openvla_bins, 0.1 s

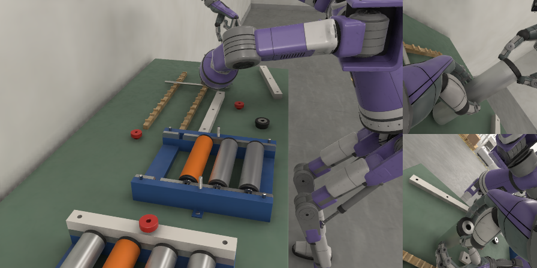R 101 -374 1320, -2 94 35, 98 9 -18, 40, tips 15 19 124, 24 74 125, 6 74 125, -10 42 57. L 94 -277 1354, 67 -23 70, 74 28 -62, 42, tips 15 -18 125, 21 -75 125, 4 -75 125, -13 -75 121. Base. Camera 1345, 1 -86 -51

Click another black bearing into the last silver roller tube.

128 131 129 128 128 128 67 129 135 124 127 124 127 128 125 127 128 128 128 128 128 128 128 128 128 72 128 128 128 128 128 128 128 128 128 128 128 128 128 128 128
